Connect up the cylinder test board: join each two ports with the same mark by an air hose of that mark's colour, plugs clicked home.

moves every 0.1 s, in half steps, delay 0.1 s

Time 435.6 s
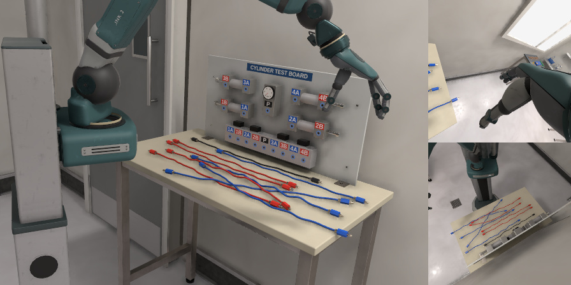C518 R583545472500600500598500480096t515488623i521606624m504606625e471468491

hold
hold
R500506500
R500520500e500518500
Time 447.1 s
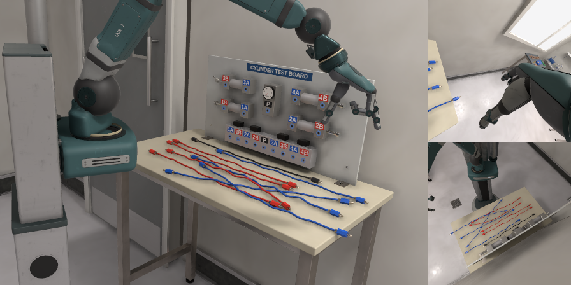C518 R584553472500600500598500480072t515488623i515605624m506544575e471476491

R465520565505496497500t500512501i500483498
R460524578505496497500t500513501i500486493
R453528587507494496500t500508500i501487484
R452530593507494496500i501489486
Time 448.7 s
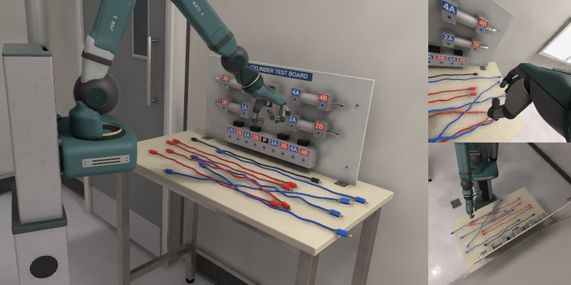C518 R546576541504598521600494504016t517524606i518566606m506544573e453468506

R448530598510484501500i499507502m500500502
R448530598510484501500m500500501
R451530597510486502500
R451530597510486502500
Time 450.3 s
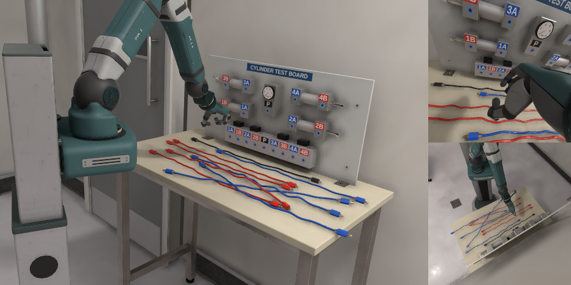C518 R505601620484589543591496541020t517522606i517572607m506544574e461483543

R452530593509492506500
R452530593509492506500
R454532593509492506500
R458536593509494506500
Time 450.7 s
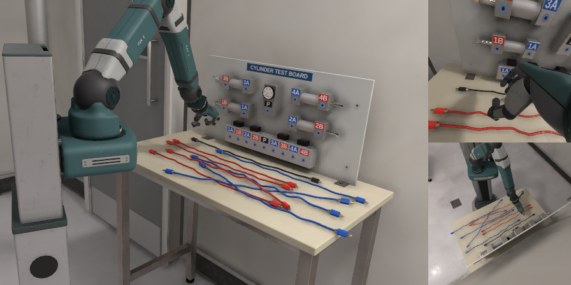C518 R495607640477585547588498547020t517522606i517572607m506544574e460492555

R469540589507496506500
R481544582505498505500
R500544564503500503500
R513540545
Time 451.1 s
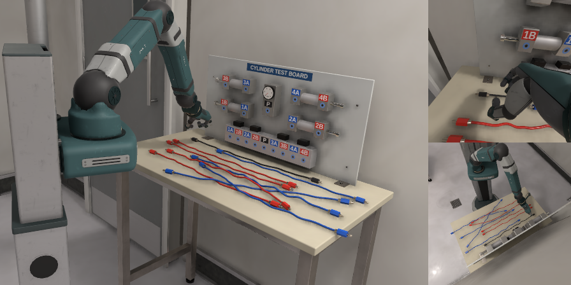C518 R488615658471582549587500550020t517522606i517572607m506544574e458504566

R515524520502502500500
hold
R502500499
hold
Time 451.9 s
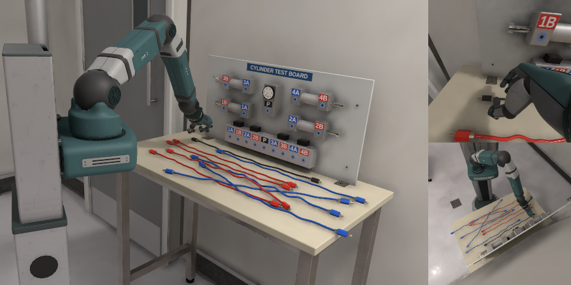C518 R490622665471581550587500549015t517525606i517568608m506544574e460513570

R509538515
R506536510t500501500
R505532505t501499500
R501528502t501502499i500496499m500500499
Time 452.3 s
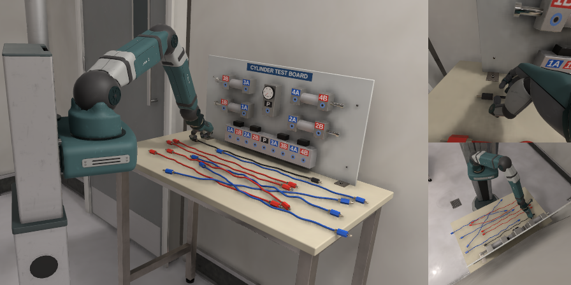C518 R491630668471581550587500549011t517528606i518565608m506544574e461521573

R502522500t501502500i499500500m501500500
R500512500t500504499i500496499m500500499
Rt500501501i500501501m500500501
hold
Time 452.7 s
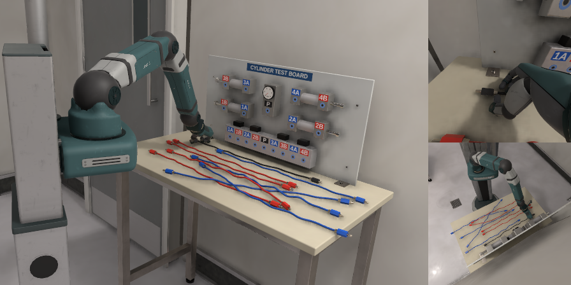C518 R491635669471581550587500549009t518530606i518563607m507543574e462525575

R500500498
Rt500504500i500495500
Rt500505500
hold
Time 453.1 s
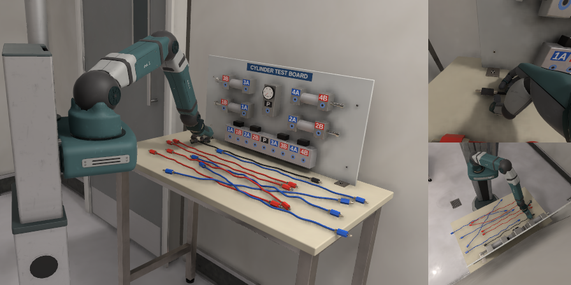C518 R491634668471581550587500549007t518531607i518563608m506543574e462525575

Ri501495500
Rt500502500i501495500
Ri501495500
Rt500497500i501495500
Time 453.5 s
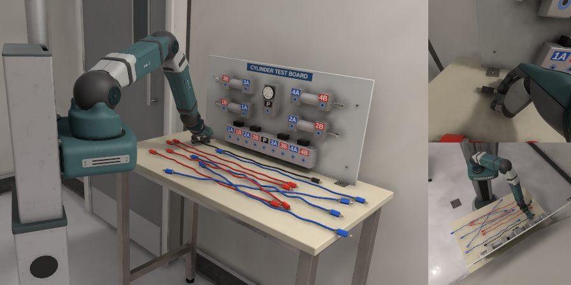C518 R491635668471581550587500549000t518535607i519556608m506543574e462525575

Ri501495499
Ri501494498
Ri500495498
Rt500505498i500496498m500500499
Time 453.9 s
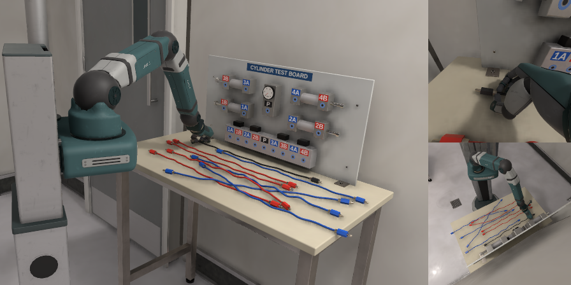C518 R491635668471581550587500549001t518532607i520552608m506543574e462525575

R500494500t501515492i502488491m500500497
R500484500t503524486i505481485m500500497
R500476500t503524484i505480483m500500497
R500474500t502520488i504482487m500500497
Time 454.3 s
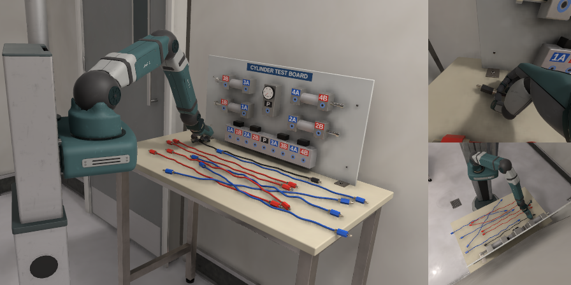C518 R491633668471581550587500549000t518534606i519551607m506543572e462523574

R500482500t501516491i503486490m500500497
Rt501512494i502488493m500500497
Rt501513493m500500497
Rm500500497
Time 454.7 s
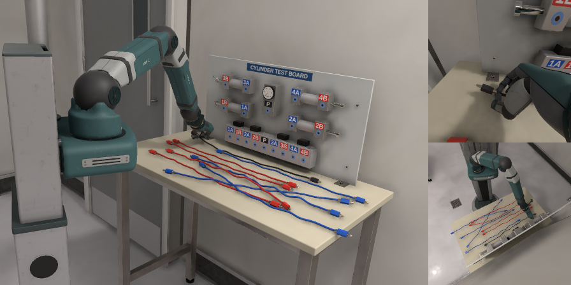C518 R491630668471581550587500549000t518535607i519551608m506543569e461521573

Ri502488492m500500497
R500500500m500500497
R502498499m500501498
R514488487500502500500m500501498
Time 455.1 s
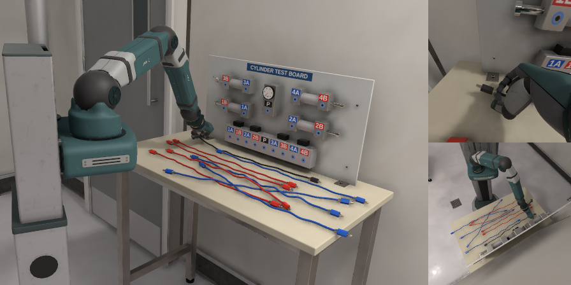C518 R491630668471581550587500549000t518534607i519551608m507543565e461521573

R527476474500506500500
R544476455500510500500m500501499
R561484439500512500500
R571490431500516500500
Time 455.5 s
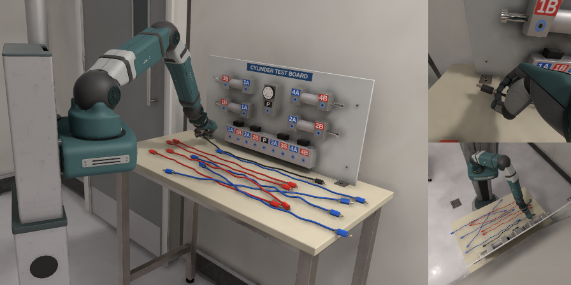C518 R497626663473581552589500546000t518534607i519551608m507545563e463516571

R574490426500518500500
R575490422500518500500
R570488421500518502500
R548484417499522510500
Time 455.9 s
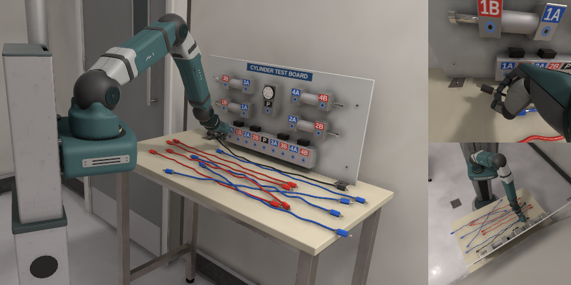C518 R512624649480581555594500535000t518534607i519551608m507545563e470511564

R521478417501526519500t502515492i503487491
R502474418502528523500
R493474422502528523500t502517490i504485489
R492478426502528523500t502519488i504483487
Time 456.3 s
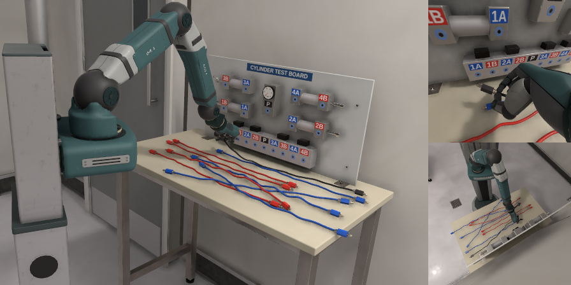C518 R518620632481578559598511518000t518534607i519551608m507545563e473502556

R495480429502528523500t503522486i505481485
R502484428502530523500t503524485i505479483
R506486429503530521500t504526482i506478480
R509488432503530519500
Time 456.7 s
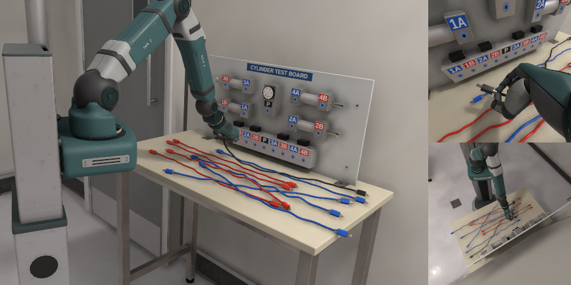C518 R517615617481573565596527498000t518535607i519551608m507545563e471493548

R510490435503530519500t503523485i505479483
R514494437503532519500t502520487i504482486m500500499
R518496445503532519500t502516490i504485489m500501498
R524502454503532519500t501513493i502488492m500500499
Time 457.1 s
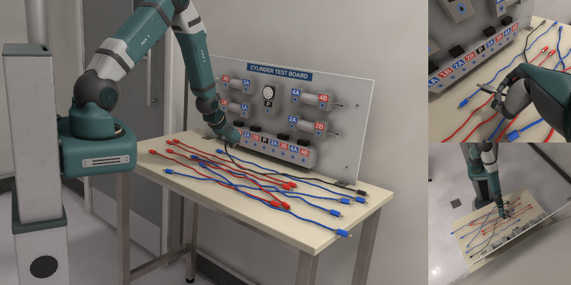C518 R519613603486569571589541478000t518535607i519551608m507545562e472488542

R529508466503530519500
R534518486503530519500m500500501
R542526504503530521500m500500501
R554536530503528521500
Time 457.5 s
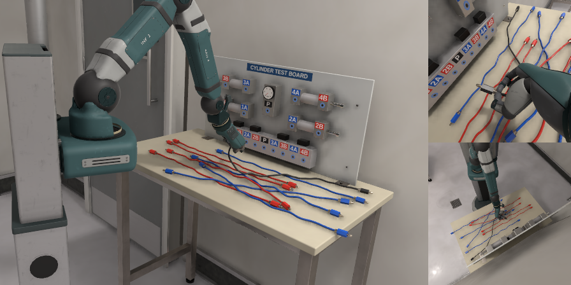C518 R525614597493566575575553460000t518535607i520551608m507545561e474488539

R562540549501526519500
R564534557502520515500t502516491i503485490
R560522556502514509500t502518489i503483487
R550510546501506504500t503521487i504481485
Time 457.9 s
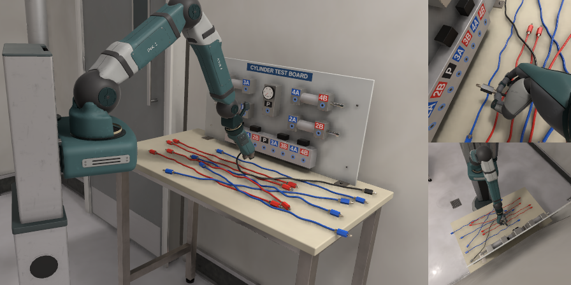C518 R537622606498564577558563449000t518535607i520551608m507545562e481499545

R537502534t503523485i505480483
R520498518i505480484
Rt502518489i504483488m500500499
Rt502514492i503487491
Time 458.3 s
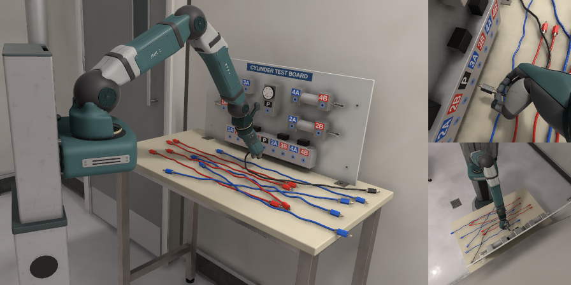C518 R545623614499564577555565447000t518535607i519551608m507545562e484505549

Rt502513493i503488492
R502502500
R509508504497500503500m500500501
R515512508493498504500
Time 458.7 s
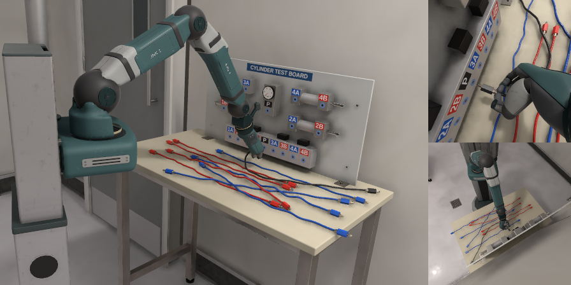C518 R545623614499564577556564447000t518535607i519551608m507545561e484505549

R513508507495498505500
R507500506498498501500
R505496503
R505496503
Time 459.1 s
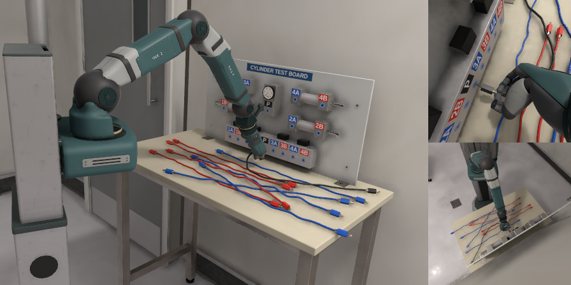C518 R547625615497566575554564446000t518535607i519551608m507545562e485508550

R507496506
R507496506
R505498505
R506500508t502516491i503485490
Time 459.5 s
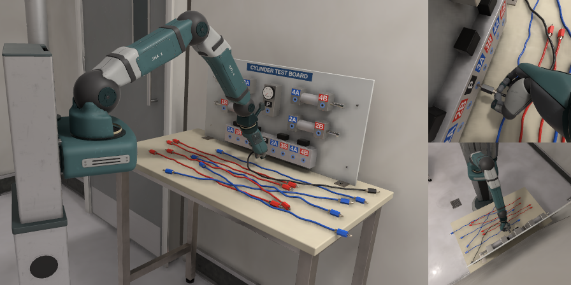C518 R548624616496566575555564446000t518535607i519551608m507545562e486509550

Rt502518489i504483488
Rt503521487i505481485
R507498506t503523485i505480483
Rt503525483i505478481
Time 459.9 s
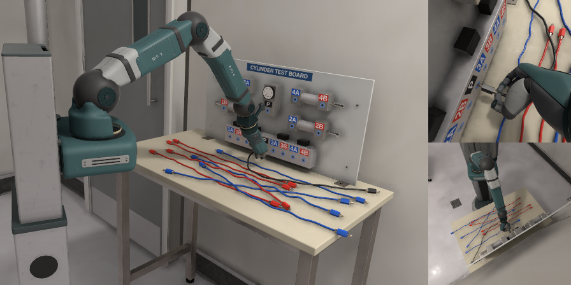C518 R548624616496566575555564446000t518535607i519551608m507545562e486509550

Rt504526482i506477480
R500498500
R495496495
R490494489
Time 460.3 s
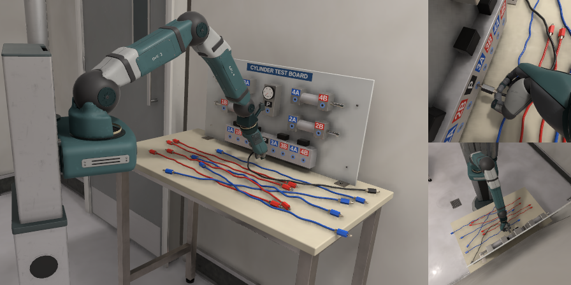C518 R548624616497566575555564446000t518535607i519551608m507545562e486509550

R489492487t503522485i505480483
R492492492t502519488i504483487m500500499
Rt502515492i503486491
Rt502513493i503487492
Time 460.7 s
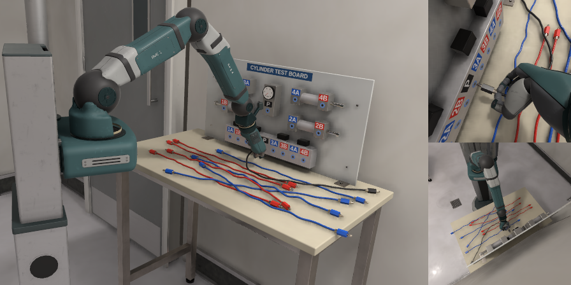C518 R546623614497566575555564446000t518535607i519551608m507545562e485507549

hold
R500502500m500500501
R500512502498500501500
R501522504497500503500
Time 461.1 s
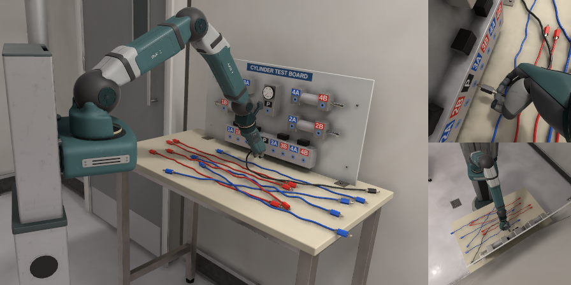C518 R546623614497566575555564446000t518535607i519551608m507545561e485507549

R503516505
R505504503
R505494503
R507492506
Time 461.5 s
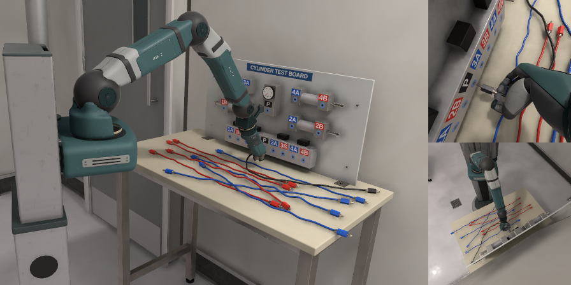C518 R547626615495567574554564445000t518535607i519551608m507545562e486509550

R507494506
R507496506
R507498506
R507500506
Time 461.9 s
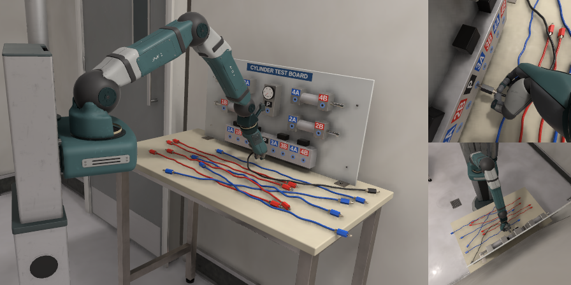C518 R548625616495567574554564445000t518535607i519551608m507545562e486510550

Rt502515491i503486490
Rt502517490i504484488
Rt502520488i504482486
Rt503522486i505480484
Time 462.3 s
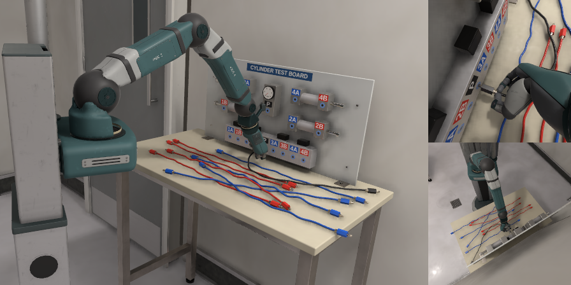C518 R548625617495567574554564445000t518535607i519551608m507545562e486510550

Rt504525483i506478481
R506500508t504526482i506477480
R509502513
R513502516
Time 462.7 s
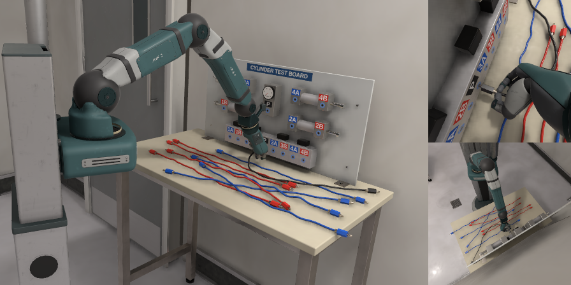C518 R549625617495567574554564445000t518535607i519551608m507545562e486511550

R515500514
R518498517
R521498522
R525498525
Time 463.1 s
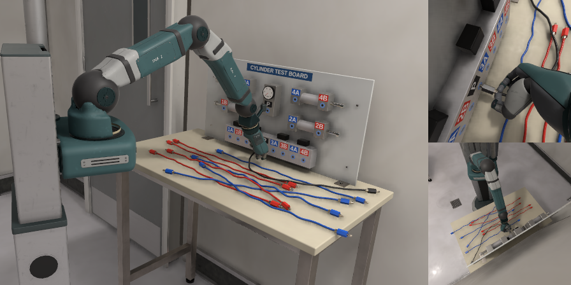C518 R549626618495567574554564445000t517535607i519551608m507545562e487512551

R526496527
R526496527
R524496527
R515496516
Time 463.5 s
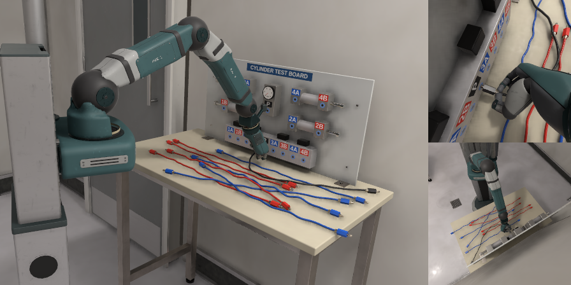C518 R550626618496567574554564445000t515535606i519551608m507545562e487513551

R503496505
R501498502
R500498502
hold
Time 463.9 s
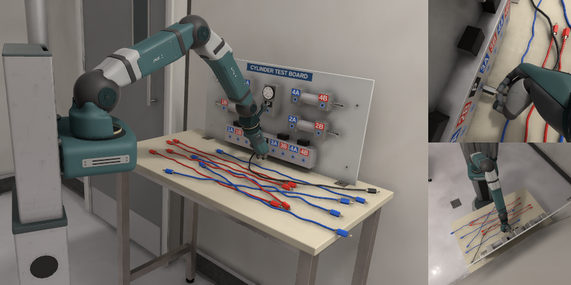C518 R550626618496567574554564445000t514536606i519551608m507545562e487512551

Rt507525483
hold
hold
R504496507
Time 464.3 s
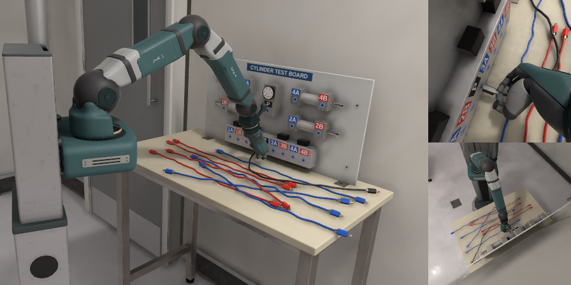C518 R550625618496567574554564445000t514536606i519551608m507545562e487512551

R508492510
R511492513
R515494516
R518496519
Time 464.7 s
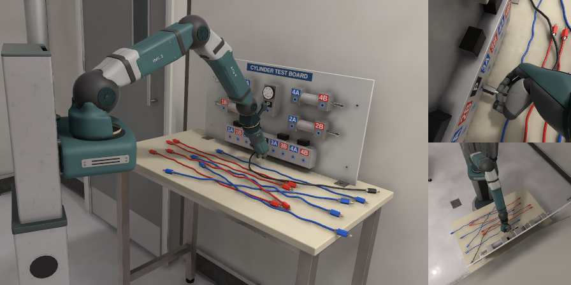C518 R550625618495567574553564445000t514536606i519551608m507545562e487512551

R521496522
R523496524
R526496527
hold
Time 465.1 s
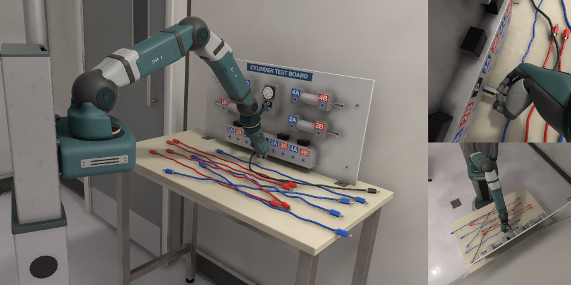C518 R550625619495567574553564445000t514536606i519551608m507545562e487513551

R517498521
R506498510
R496498499
R493500496
